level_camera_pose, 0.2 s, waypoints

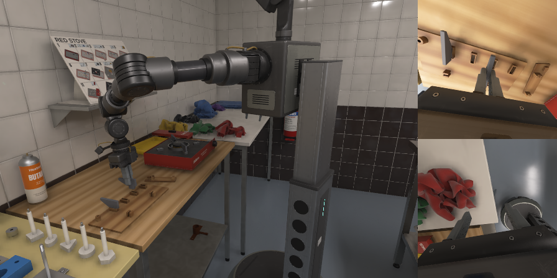R 276 380 1648, -8 98 15, 93 13 -34, 76. L -310 439 898, 12 99 -4, 29 1 96, 7. Camera 513, -1 30 95, 100 2 0
R569595662492598515593513466076 L422610474512599496529501596007

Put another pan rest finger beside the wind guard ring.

L430605488512599497520501598000
